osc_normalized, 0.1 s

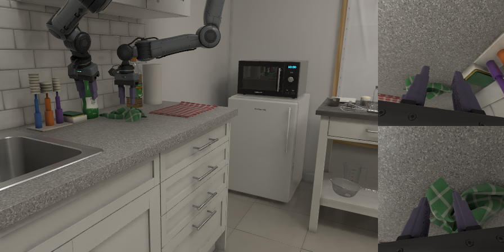R 365 9 1001, 0 0 -100, 99 16 0, 40. L 380 223 1055, 17 -34 -93, 97 23 10, 40. Base. Camera -479 1092 1220, 43 -87 -24, -89 -45 1

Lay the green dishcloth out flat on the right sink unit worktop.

[0.000, 0.008, -0.081, -0.001, 0.001, -0.038, 0.16, 0.000, 0.000, 0.000, 0.000, 0.000, 0.000, 0.16, 0.000, 0.000, 0.000]
